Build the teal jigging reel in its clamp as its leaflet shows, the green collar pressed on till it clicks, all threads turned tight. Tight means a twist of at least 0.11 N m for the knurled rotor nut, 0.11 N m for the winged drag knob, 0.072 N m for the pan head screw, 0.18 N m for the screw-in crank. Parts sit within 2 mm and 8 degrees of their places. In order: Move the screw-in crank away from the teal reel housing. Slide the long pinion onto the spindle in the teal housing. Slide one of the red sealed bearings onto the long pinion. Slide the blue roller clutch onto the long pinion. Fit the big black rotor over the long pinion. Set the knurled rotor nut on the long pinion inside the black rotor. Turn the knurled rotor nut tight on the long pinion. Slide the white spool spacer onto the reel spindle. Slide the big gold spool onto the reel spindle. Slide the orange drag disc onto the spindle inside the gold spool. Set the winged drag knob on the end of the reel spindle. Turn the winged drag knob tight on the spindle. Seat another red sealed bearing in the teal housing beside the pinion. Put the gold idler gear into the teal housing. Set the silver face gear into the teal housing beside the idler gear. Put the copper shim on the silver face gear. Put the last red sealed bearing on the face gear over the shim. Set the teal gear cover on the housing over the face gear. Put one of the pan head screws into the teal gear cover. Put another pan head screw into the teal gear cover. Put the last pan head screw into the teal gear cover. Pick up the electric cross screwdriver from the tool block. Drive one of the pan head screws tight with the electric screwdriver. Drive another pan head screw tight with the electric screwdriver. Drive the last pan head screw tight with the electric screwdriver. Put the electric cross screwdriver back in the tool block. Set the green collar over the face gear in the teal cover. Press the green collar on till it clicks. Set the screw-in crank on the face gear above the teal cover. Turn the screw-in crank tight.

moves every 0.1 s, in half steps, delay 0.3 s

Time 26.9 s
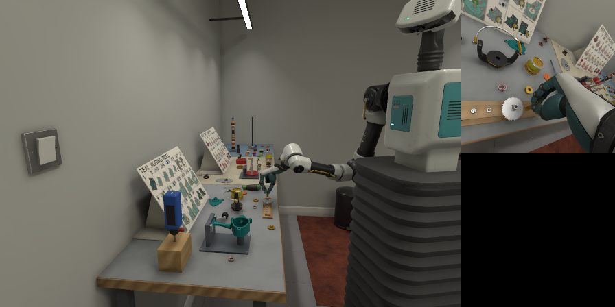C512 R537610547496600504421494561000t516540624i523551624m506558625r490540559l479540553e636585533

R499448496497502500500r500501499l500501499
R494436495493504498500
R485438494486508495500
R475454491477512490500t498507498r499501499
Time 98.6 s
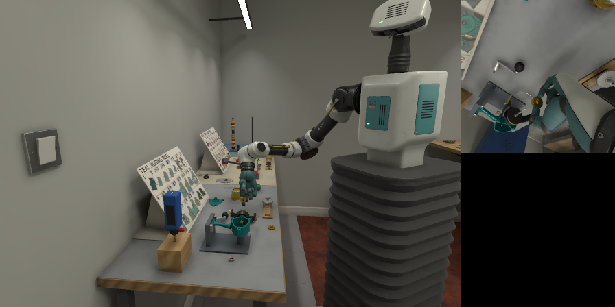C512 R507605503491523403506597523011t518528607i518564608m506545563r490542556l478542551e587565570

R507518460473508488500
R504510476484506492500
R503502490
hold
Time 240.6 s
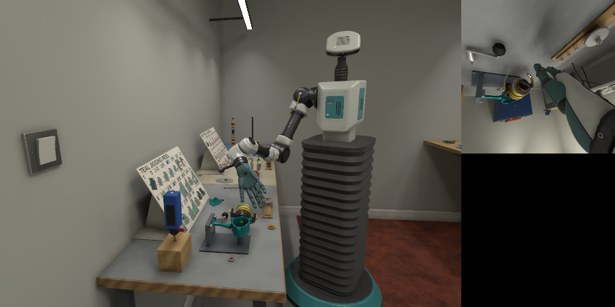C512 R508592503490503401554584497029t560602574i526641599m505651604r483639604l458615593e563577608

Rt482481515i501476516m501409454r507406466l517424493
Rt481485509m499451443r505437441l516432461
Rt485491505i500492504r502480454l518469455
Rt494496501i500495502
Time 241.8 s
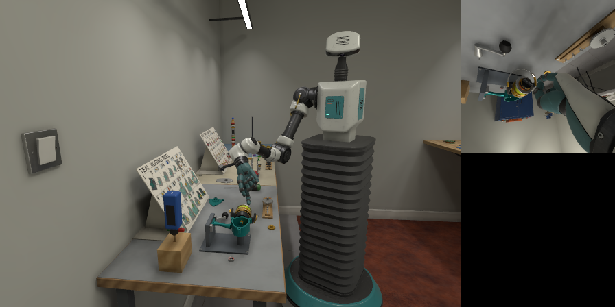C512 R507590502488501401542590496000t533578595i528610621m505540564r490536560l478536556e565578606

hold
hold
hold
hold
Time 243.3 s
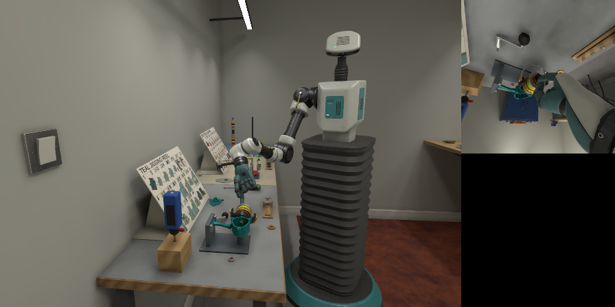C512 R502589495486500401534594495000t532578595i528610621m505540564r490537559l478537555e566575598

hold
R497510502
R491520505
R496528505
R507528502
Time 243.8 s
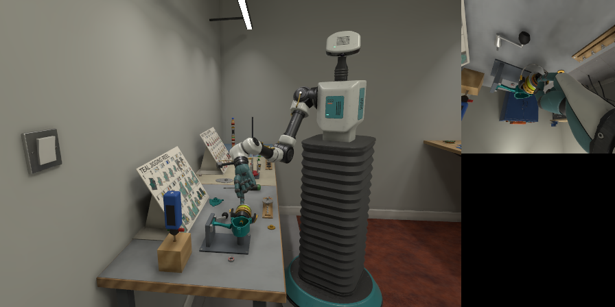C512 R502589495486500401534594495000t532578595i528610621m505540564r490537559l478537555e565575598

R520528500
R529520498i501503499
R533508497i500504499
R536498498
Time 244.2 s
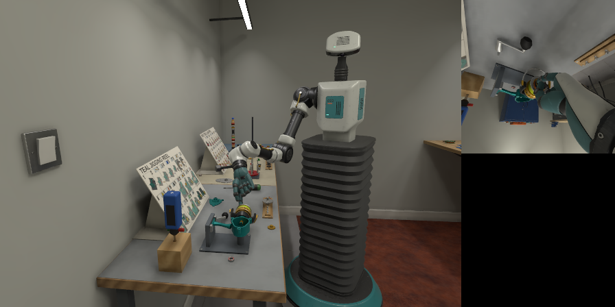C512 R501594495486500401534594495000t532578595i528607622m505540564r490537559l478537555e566575598

R530484497i499503499
R524476499
R512468499
R501468502i498499500
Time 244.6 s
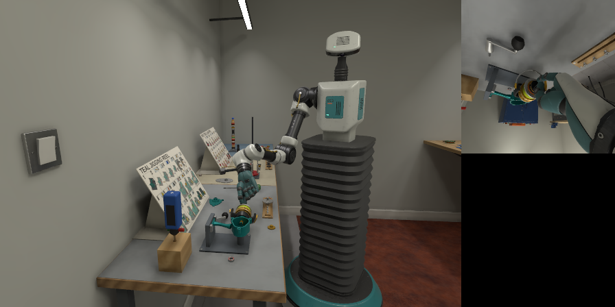C512 R507596494485500401534594495000t532578595i530611621m505540564r490537559l478537555e571577598

R490470503i498498501
R481478505i498496501
R474488505i500496502
R472500506i501495502
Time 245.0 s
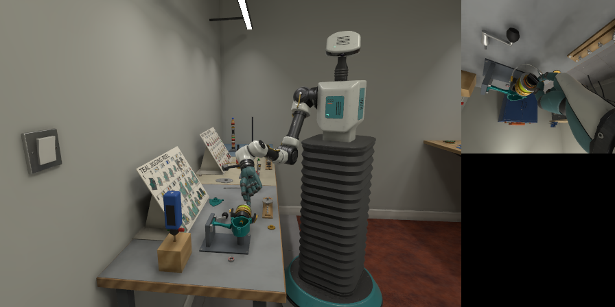C512 R508591494485500401534594495000t532578595i529614620m505540564r490537559l478537555e570577598

R475512507
R482524506i502497501
R494530505
R507532502i502501500
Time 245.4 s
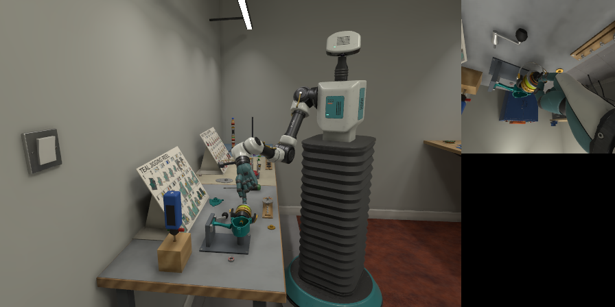C512 R503589494486500401534594495000t532578595i527609622m505540564r490537559l478537555e565575598

R520528500i502502499
R529520498
R535508496i500503499
R536498498i499505498
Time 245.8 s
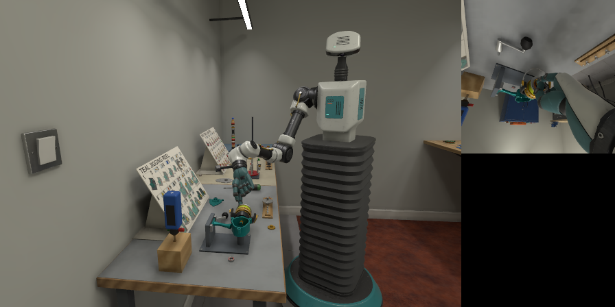C512 R501595495486500401534594495000t532578595i529606623m505540564r490537559l478537555e566575598

R533484497i499505498
R526476498i498504499
R513468500i498501500
R501468502
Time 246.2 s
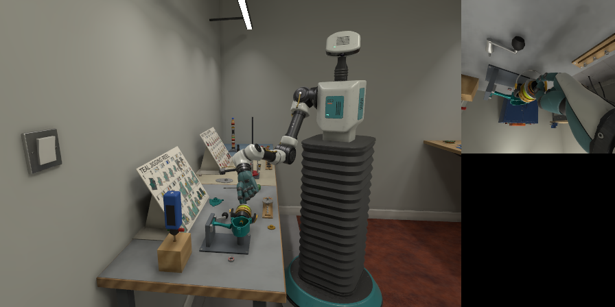C512 R507596494485500401534594495000t532578595i531610621m505540564r490537559l478537555e571577598

R488470501i498498501
R480476503i498497501
R474488505
R472500506i500495502
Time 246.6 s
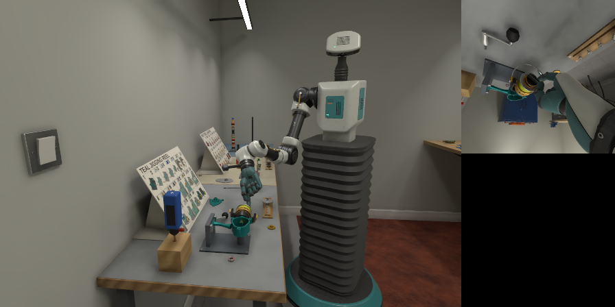C512 R508591494485500401534594495000t532578595i529614620m505540564r490537559l478537555e570577598

R478514507i501495502
R482520506
R491516505i503499500
Ri503501499
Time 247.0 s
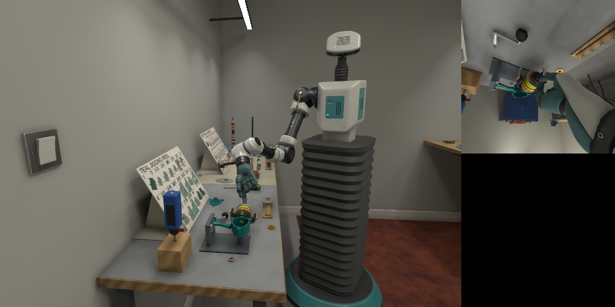C512 R503589494486500401534594495000t532578595i526610621m505540564r490537559l478537555e565575598

hold
Ri502502499
Ri501503499
R505508504i501504499
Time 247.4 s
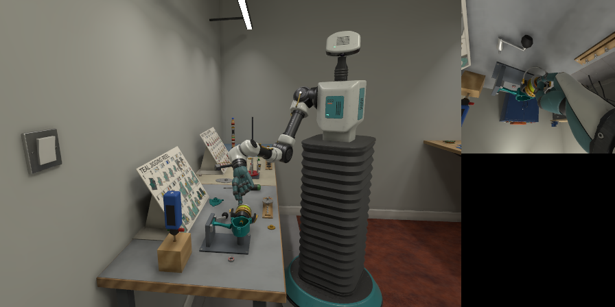C512 R501591495486500401534594495000t532578595i529606622m505540564r490537559l478537555e564574598

R507520502
R514526502
R523524497i500504499
R530514497i499504499
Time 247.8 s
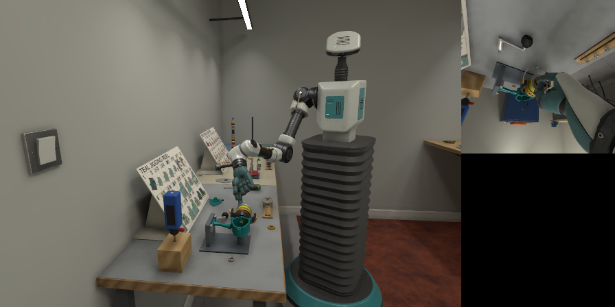C512 R501592495486500401534594495000t532578595i529607622m505540564r490537559l478537555e565574598

R535504496
R533492497i499503499
R530480497
R520472500i498502499
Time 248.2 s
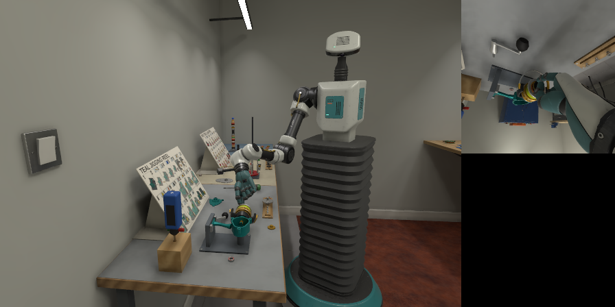C512 R504596494485500401534594495000t532578595i530611621m505540564r490537559l478537555e569576598

R508468501
R496468501
R485472504i498497501
R476482506i499496502
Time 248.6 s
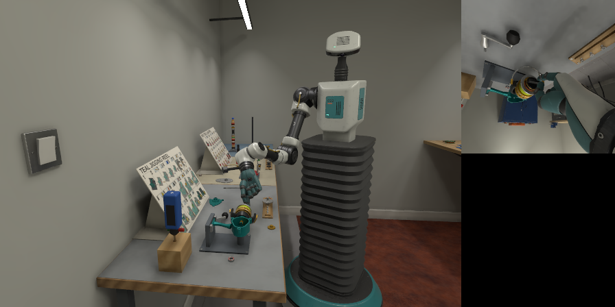C512 R509593494485500401534594495000t532578595i530615620m505540564r490537559l478537555e571577598

R472492506i500494502
R472504506i501494502
R479518506i501493502
R486528505i502496501
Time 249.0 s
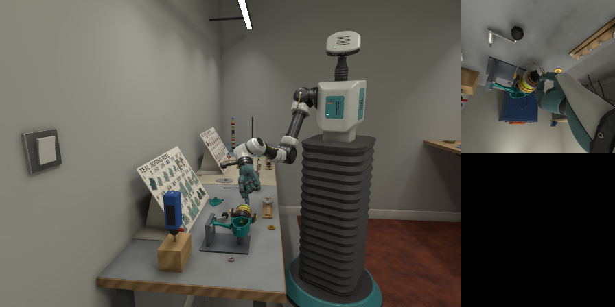C512 R505589494486500401534594495000t532578595i527615619m505540564r490537559l478537555e567575597

R500530503i502498501
R511528501i502499500
R524526499i502501500
R530516497i502503499
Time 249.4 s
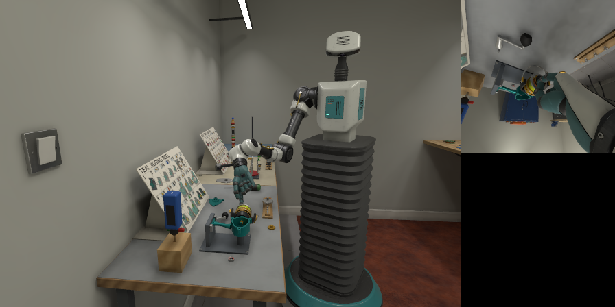C512 R501592494486500401534594495000t532578595i527605622m505540564r490537559l478537555e565574598

R535504496i501504499
R535494496i500505498
R533482497i499506498
R522472499i498505499
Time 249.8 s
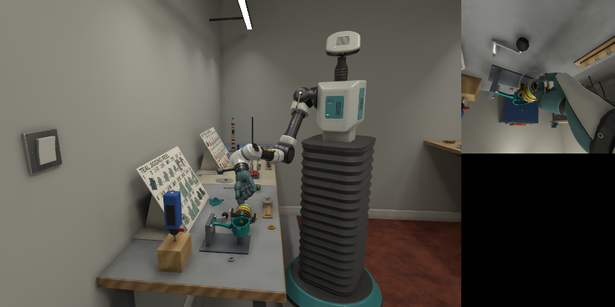C512 R504596494485500401534594495000t532578595i531604623m505540564r490537559l478537555e569576598

R510466500
R497468502i497501500
R485472504
R476482506i498498501
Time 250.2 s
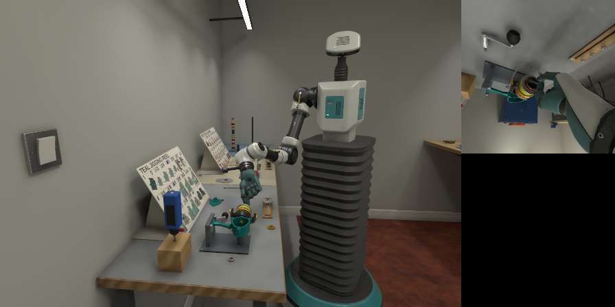C512 R509593493485500401534594495000t532578595i531613620m505540564r490537559l478537555e571577597

R472492506i499496502
R472504506
R476516506i501496502
R484520505i502498501
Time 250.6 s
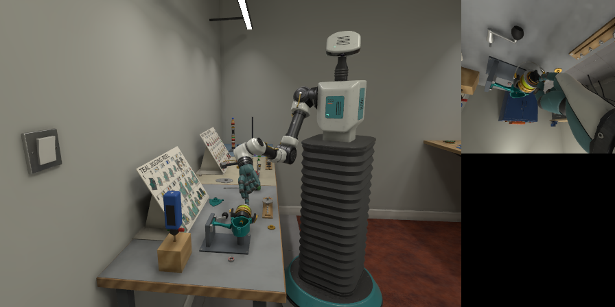C512 R505589494486500401534594495000t532578595i527615619m505540564r490537559l478537555e567575597

hold
Ri503500500
R505504504i504503498
R505504504i504504498
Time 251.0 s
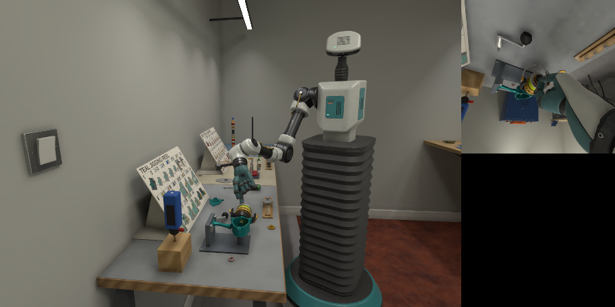C512 R501591494486500401534594495000t532578595i525608623m505540564r490537559l478537555e564574597

Ri505502499
R504508505i505504498
R504514505i504504498
Ri502506497
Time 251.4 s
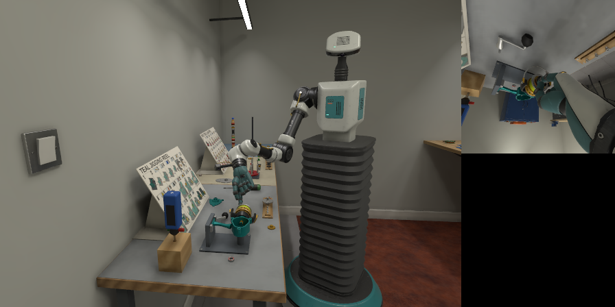C512 R501591494485500401534594495000t532578595i527606623m505540564r490537559l478537555e564574598

hold
hold
R506508501
R507510502i501508497
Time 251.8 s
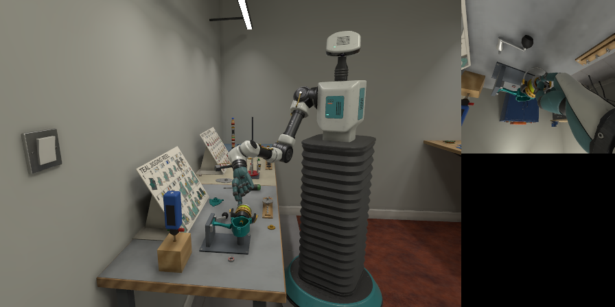C512 R501592494486500401534594495000t532578595i529605623m505540564r490537559l478537555e564574598

hold
Ri501509497
Ri501510497
R507506502i501511496
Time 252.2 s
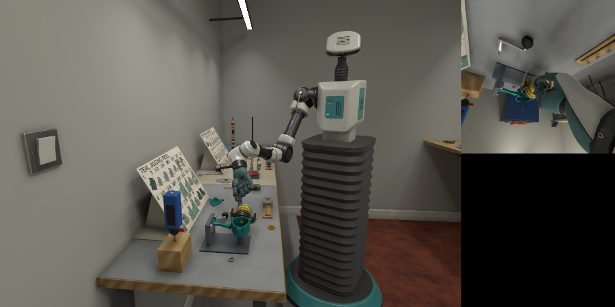C512 R500593494485500401534594495000t532578595i529605622m505540564r490537559l478537555e564574598

Ri501511496
Ri501512496
R507500502i501512495
R506494505i501512495
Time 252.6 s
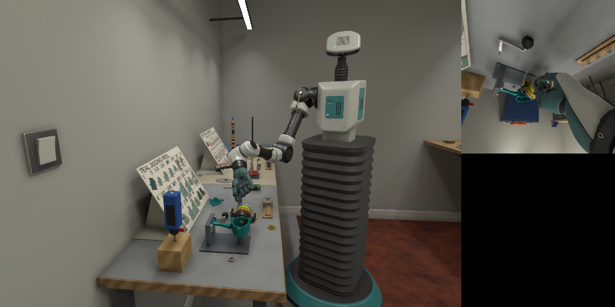C512 R500593494485500401533594495000t532578595i529606622m505540564r490537559l478537555e565574598

R509492511i501512495
R510494523
R512494531i500509495
R512490536i499507496
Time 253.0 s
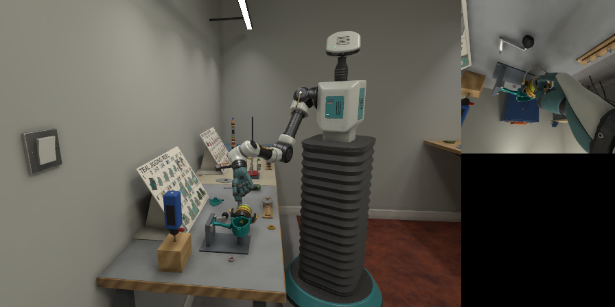C512 R500592494485499401533594495000t532578595i530612621m505540564r490537559l478537555e564574598

R510482533i499497501
R506480528i499492504
R505486519i499492504
Ri500494502
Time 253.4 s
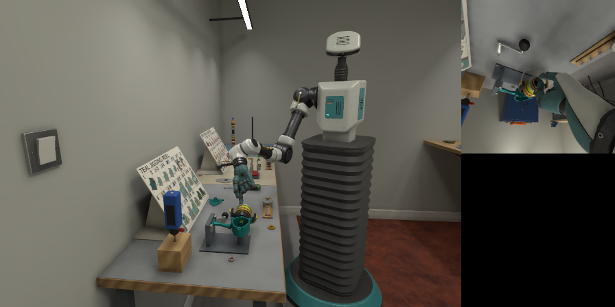C512 R502590500485500401534594495000t532578595i530621617m505540564r490537559l478537555e565577604

hold
hold
R499506544510494507500
R492512587520486513500
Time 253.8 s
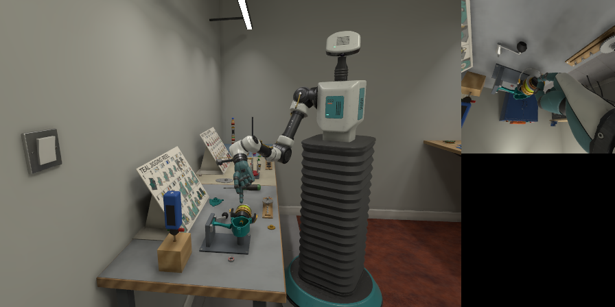C512 R502588503486500401534594495000t532578595i529611621m505540564r490537559l478537555e564577606

R485516615525482516500
R482514615525482516500
R484516613526482518500
R484514611529482518500
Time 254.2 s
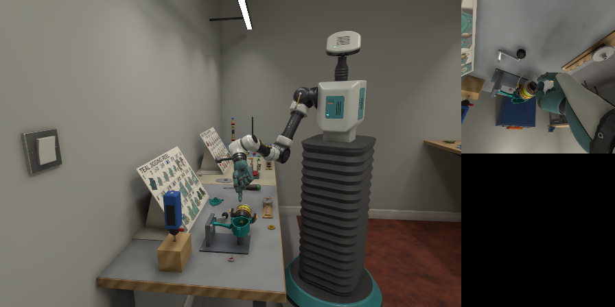C512 R501590513491508401529596505000t532578595i529610621m505540564r490537559l478537555e560577616

R484514611529482518500
R483512612529480515500
R481514613529480515500
R478512613529480515500
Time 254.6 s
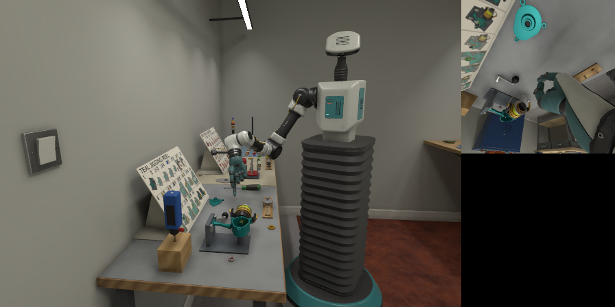C512 R498593535502526403516595526000t532578595i529610621m505540564r490537559l478537555e553573634

R477510611529480515500
R474510611531480514500
R474510611531478514500
R473510609531478514500
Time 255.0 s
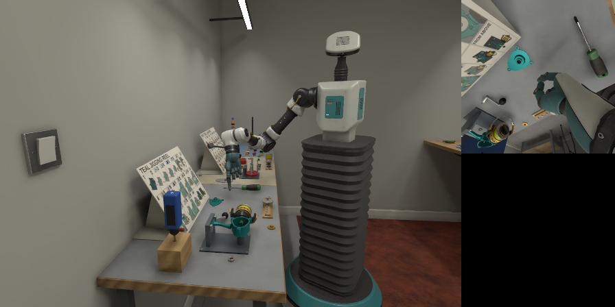C512 R494597556511545412501589546000t532578595i529610621m505540564r490537559l478537555e547565650

R472508608531478511500
R471506606531480511500
R469506604530478510500
R468506606530478510500
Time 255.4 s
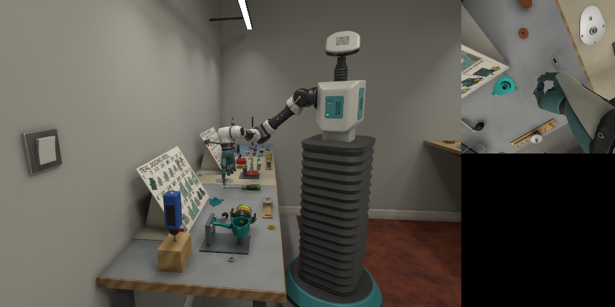C512 R489600577519564425486577562000t532578595i529610621m505540564r490537559l478537555e543555660

R468508606532478508500
R468508606532478508500
R468506606530476507500
R468506606532476506500
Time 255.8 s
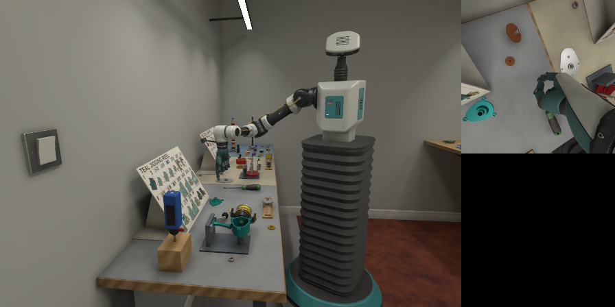C512 R482602597526579444471561573000t532578595i529610621m505540564r490537559l478537555e541548665

R468506606532476506500
R467508604532478506500
R467508604531478504500
R468508603531478504500
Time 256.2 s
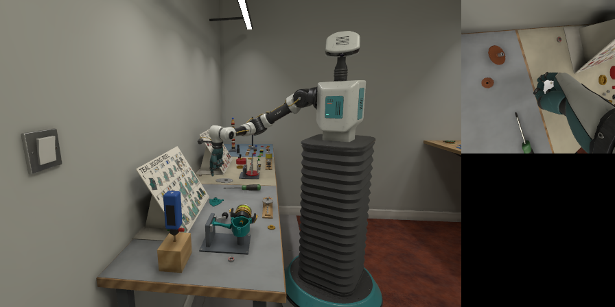C512 R475605617530589467457544579000t532578595i529610621m505540564r490537559l478537555e540547666

R470508599531476504500
R472506595530478502500
R480504579524482502500
R488504557518488501500
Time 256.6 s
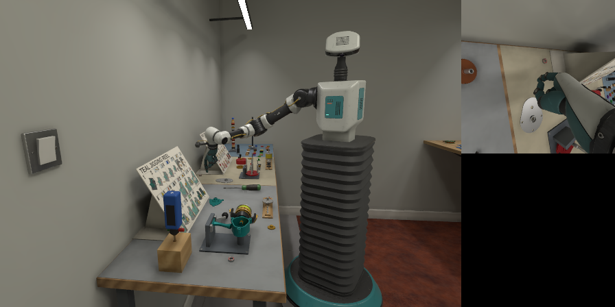C512 R467607637533594492444527578000t532578595i529610621m505540564r490537559l478537555e541549664

R499500531510494503500
hold
R508496507501500504500
hold
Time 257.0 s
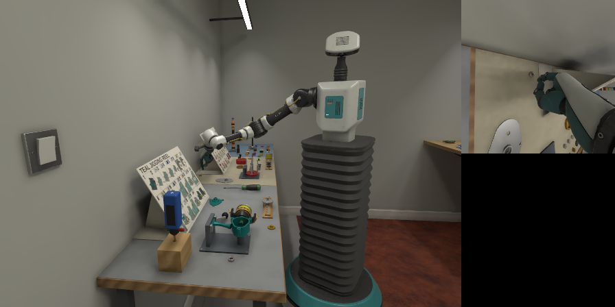C512 R461609651534594510435515574000t532578595i529610621m505540564r490537559l478537555e541551661

hold
R509496508
R503504510
R494522515
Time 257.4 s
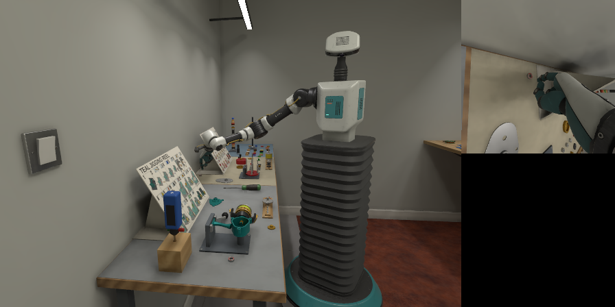C512 R461609651533594511434514574000t532578595i529610621m505540564r490537559l478537555e541551661

R491534515
R493534513
R497526510
R503520508
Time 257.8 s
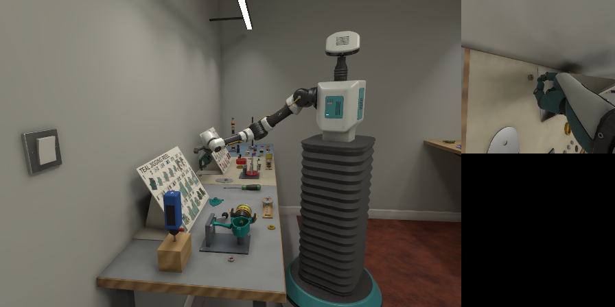C512 R459613652533594511435514574000t532578595i529610621m505540564r490537559l478537555e540554656

R508514507
R509510508
R510504507
hold
